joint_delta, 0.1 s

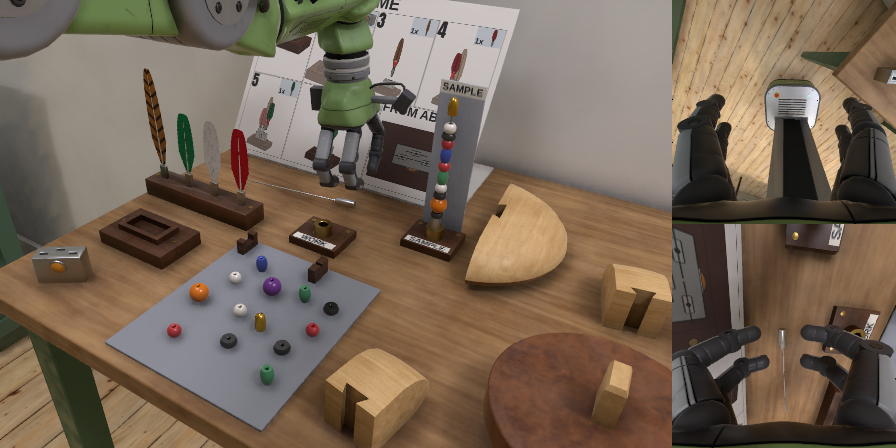R joints 28 37 30 21 141 106 -35, 576 -487 45, -5 -9 -99, -90 44 0, 39, tips 18 -30 132, 18 25 131, -18 26 131, -18 -25 131. L joints -22 -37 77 77 112 157 -136, 381 75 127, 0 0 -100, 0 -100 0, 126, tips 18 74 147, 18 -74 147, -18 -74 147, -18 74 147. Torso joints 792. Base. Camera -113 -414 405, 85 -6 -53, -5 -100 3

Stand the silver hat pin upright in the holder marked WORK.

R500514485496504491505492t500505499i500495500m500493500r500504500 B500500500
